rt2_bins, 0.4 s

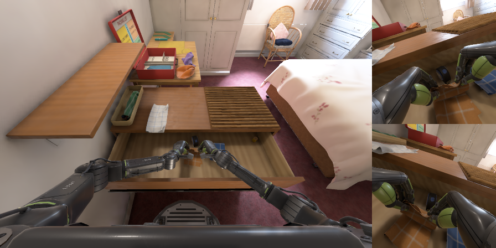R 481 -92 591, 17 40 -90, 98 1 19, 0, tips 13 41 125, 24 49 125, 3 53 127, -13 47 121, -28 49 110. L 480 -10 588, 18 -40 -90, -98 0 -19, 0, tips 16 -41 124, 22 -56 125, 4 -54 126, -13 -49 122, -27 -51 109. Base. Head 0 50. Camera 98 -1 1308, 64 0 -77, 0 -100 0

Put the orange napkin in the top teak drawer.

0 118 129 116 127 147 128 255 128 128 128 128 128 128 128 128 128 128 128 128 128 128 128 118 129 117 128 147 128 255 128 128 128 128 128 128 128 128 128 128 128 128 128 128 128 128 128 128 128 128
